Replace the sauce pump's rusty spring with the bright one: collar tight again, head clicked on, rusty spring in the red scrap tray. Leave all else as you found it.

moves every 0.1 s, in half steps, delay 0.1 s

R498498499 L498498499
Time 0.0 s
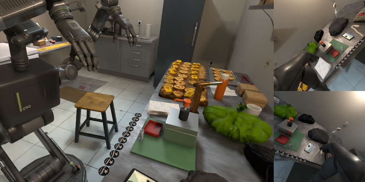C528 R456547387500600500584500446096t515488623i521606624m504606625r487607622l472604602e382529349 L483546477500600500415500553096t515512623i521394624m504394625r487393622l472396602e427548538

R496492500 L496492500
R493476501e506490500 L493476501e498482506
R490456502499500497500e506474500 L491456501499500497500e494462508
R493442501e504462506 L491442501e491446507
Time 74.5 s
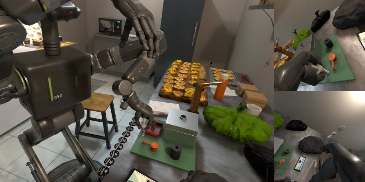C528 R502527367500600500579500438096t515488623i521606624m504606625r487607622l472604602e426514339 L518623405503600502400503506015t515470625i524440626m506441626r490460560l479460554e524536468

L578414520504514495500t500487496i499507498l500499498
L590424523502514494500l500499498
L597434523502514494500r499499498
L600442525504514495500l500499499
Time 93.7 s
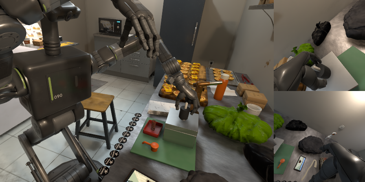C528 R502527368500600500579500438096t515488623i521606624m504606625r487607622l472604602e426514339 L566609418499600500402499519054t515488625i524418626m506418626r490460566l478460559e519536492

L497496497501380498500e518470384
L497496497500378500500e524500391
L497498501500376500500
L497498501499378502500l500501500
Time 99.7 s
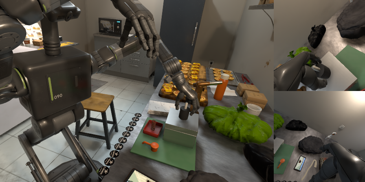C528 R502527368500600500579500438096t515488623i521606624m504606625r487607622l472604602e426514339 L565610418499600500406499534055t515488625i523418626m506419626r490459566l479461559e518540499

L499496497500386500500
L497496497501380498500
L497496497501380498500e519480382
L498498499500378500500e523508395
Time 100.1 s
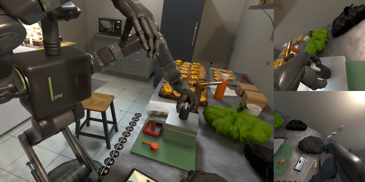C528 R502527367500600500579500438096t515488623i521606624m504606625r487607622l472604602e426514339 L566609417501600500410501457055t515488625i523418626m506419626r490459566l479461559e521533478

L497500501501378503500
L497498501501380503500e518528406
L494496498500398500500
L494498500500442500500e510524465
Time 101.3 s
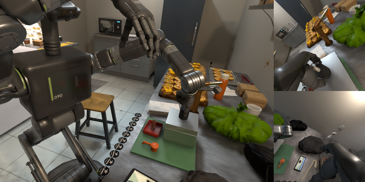C528 R502527367500600500579500438096t515488623i521606624m504606625r487607622l472604602e426514339 L565610417500600500478500402045t515484625i523423626m506424626r490459566l479461559e525539459

Lt500496500i500506500m500506500
Lt500496499i500507499m500501499
L496498498500508500500t500496499i500503499m500504498
L496498498500546500500t501488497i499506498m500507497r500500498l500500499
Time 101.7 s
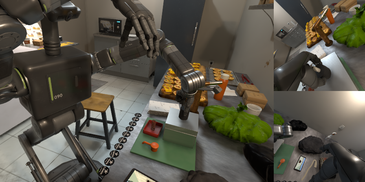C528 R502527368500600500579500438096t515488623i521606624m504606625r487607622l472604602e426514339 L566610418500600500477500403040t515482624i524427626m506426626r490459566l479461559e525539459

L498498499500590500500t501481496i499510498m500511497r500500497l500500497
L498496499498614499500t501479496i499511498m499512497
L496496500498622499500t501482496i499510498m499511497r500500497e490500606
L496496498500620500500t501480496i499510498r500500497l501499498
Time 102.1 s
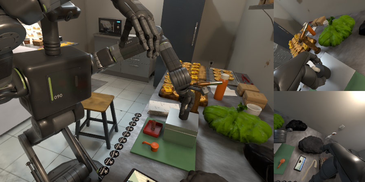C528 R502527368500600500579500438096t515488623i521606624m504606625r487607622l472604602e426514339 L566610418500600500414500450038t515480624i524428625m506428625r490459562l479461556e523536474

L496498498500622500500t501479495i499511497m500511496l501499498
L496496498500618500500r500500497l501499498
L496496500498618499500t501482496i499509498m501510497l500500498
L496496500498606499500t501480496i499510498r500499497l500500498
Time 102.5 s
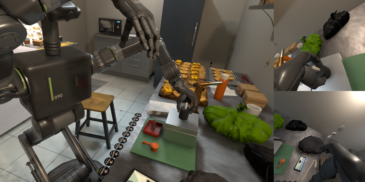C528 R502527368500600500579500438096t515488623i521606624m504606625r487607622l472604602e426514339 L566610417499600501402499520037t515480624i524428625m506428625r490459559l479460554e520543496

L496496500498594499500t501479495i499511498m500511497l500500498e478520558
L496496498500586500500
L498496499500582500500r499499498l500499499
L498496499498578499500
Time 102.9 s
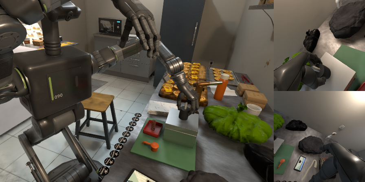C528 R502527367500600500579500438096t515488623i521606624m504606625r487607622l472604602e426514339 L565610417500600501432499573037t514480624i524428625m506427625r490458557l479459552e517547505

L497496501498578499500
L497496501500580500500t501486498i499508499m500508498r500499499l500499499
L498496499500584500500
L498496499500586500500t501484497i498509498m500509497
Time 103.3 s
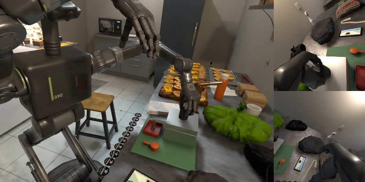C528 R502527367500600500579500438096t515488623i521606624m504606625r487607622l472604602e426514339 L565610417500600500480500598038t515481624i524428626m506427626r490457556l478458551e519552504

L497498501500596500500t501481496i498510498m500510497
L497498501500598500500t501478495i498511497m500511497
L496496498498568499500
L496496498498530499500t500479495
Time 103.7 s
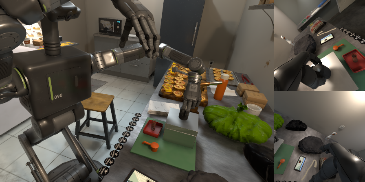C528 R502527367500600500579500438096t515488623i521606624m504606625r487607622l472604602e426514339 L565610417500600500538501593037t516481624i524428625m506428626r490457556l478458551e525554493

hold
hold
Lt499485497i499508499m500507498
Lt499492499i500504499m500504499
L497494501t501500500i500500499m500501500
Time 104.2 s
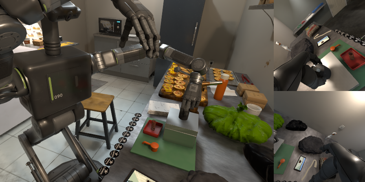C528 R502527367500600500579500438096t515488623i521606624m504606625r487607622l472604602e426514339 L565610417500600499540501592039t516481625i524428626m506428626r490457556l478458551e525554493

Lt500501500i500499500m500499500
Lt500501500i500498500m500498500
L497496501502478501500t500502500m500498500
L497496501503438499500t500502500i500498500m500498500
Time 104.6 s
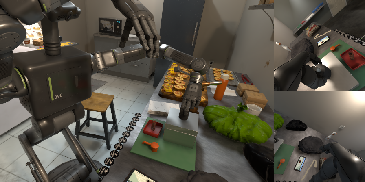C528 R502527367500600500579500438096t515488623i521606624m504606625r487607622l472604602e426514339 L566610417500600500536500593043t516483625i524426625m506425626r490457556l478458551e525554494

L497498501501408498500t500506500i500493500m500493500r500501504l500502503
L496496500498406499500t499504500m500493499l500501503
L496496498500414500500m500495499r500502507l501502506
L497496497500418500500l500501504
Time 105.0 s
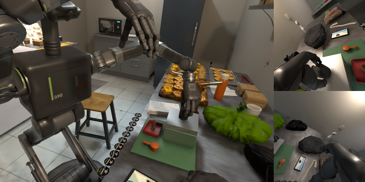C528 R502527368500600500579500438096t515488623i521606624m504606625r487607622l472604602e426514339 L566610418500600500475500597054t515488625i524419625m506419625r490459560l478459554e519551504

L497498497500422500500r500500504l500500503
L496498498498422499500r500500502l500500502
L497496501500424500500r500500502
L497496501500422500500e498462473
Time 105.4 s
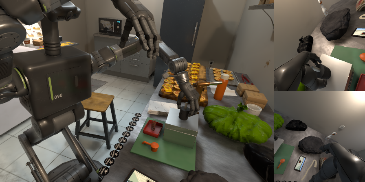C528 R502527367500600500579500438096t515488623i521606624m504606625r487607622l472604602e426514339 L565610417500600500430500571054t515488625i524419625m506418625r490459564l478460558e516542504

L498496499500420500500r500500502l501500501e512492472
L498498499500414500500e520502463
L498498499500400500500
L499498497500388500500l500501501
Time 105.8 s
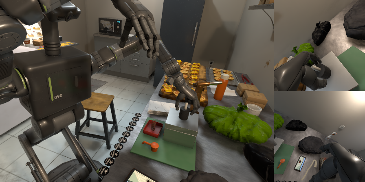C528 R502527368500600500579500438096t515488623i521606624m504606625r487607622l472604602e426514339 L565610418499600500402499519054t515488625i524419625m506418625r490459566l479460559e518539495

L497496497501380498500r500501500e518458384
L497496497500380500500
L498496499500378500500e523506393
L497498501500378500500
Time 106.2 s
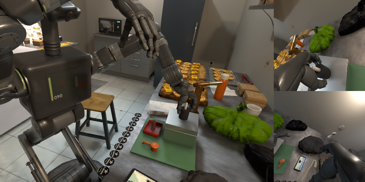C528 R502527367500600500579500438096t515488623i521606624m504606625r487607622l472604602e426514339 L566609417500600500419500441054t515488625i524419625m506418625r490460566l478461560e522533473

L497500503502378501500e517526407
L496498498502394501500e514532426
L494498498500436500500
hold
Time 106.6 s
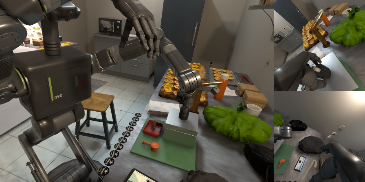C528 R502527367500600500579500438096t515488623i521606624m504606625r487607622l472604602e426514339 L565610417500600500477500403054t515488625i524419625m506418625r490460566l478461560e525539459

L497496501500498500500
L497496501
hold
hold
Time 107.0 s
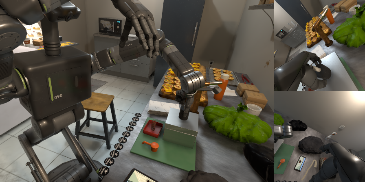C528 R502527368500600500579500438096t515488623i521606624m504606625r487607622l472604602e426514339 L565610418500600500478500402054t515488625i524419625m506418625r490460566l478461560e525539459

hold
hold
L498496499
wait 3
L498498499t500496500i500504500m500504500
L498500499t500495500i500505500m500505500
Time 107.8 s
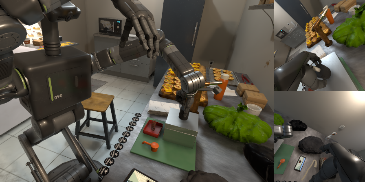C528 R502527367500600500579500438096t515488623i521606624m504606625r487607622l472604602e426514339 L566610417500600500478500402054t515488625i524419625m506418625r490460566l478461560e525539458

Li500505500m500505500
Lt500496500i500505500m500505500
Lt500496500i500505500m500505500
Lt500496500i500505500m500505500
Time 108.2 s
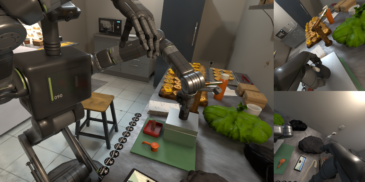C528 R502527367500600500579500438096t515488623i521606624m504606625r487607622l472604602e426514339 L566610417500600500478500402043t515483625i524425626m506425625r490460566l478461560e525539458

Lt500495500i500501500m500499500
L496498498500508500500t500495499i499503499m500502499
L496498498500546500500t501487497i499506498m500506498r500499498l500499498
L497498501500588500500t501480495i499511498m500511497r500500497l501500497e496488566
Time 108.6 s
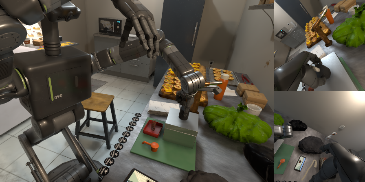C528 R502527367500600500579500438096t515488623i521606624m504606625r487607622l472604602e426514339 L566610417500600500473500404040t515480625i524426625m506425625r490460566l478461559e525538460

L497496501498614499500t501480495i499512498m500511497l501499497
L497496501498620499500t501479495m500511497r500500497l501499498
L497496501498620499500r500500497l501500498
L498496499500618500500l500500498
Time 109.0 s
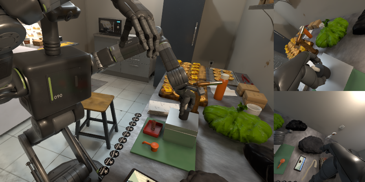C528 R502527368500600500579500438096t515488623i521606624m504606625r487607622l472604602e426514339 L566610417500600500409500459037t516480624i524428625m506427625r490460562l479460556e523537480

L498498499500618500500r500500497l500500498
L498496499500618500500e480556611
L497496501498608499500r500499497l500499498e476542588
L497498501498596499500e476516557
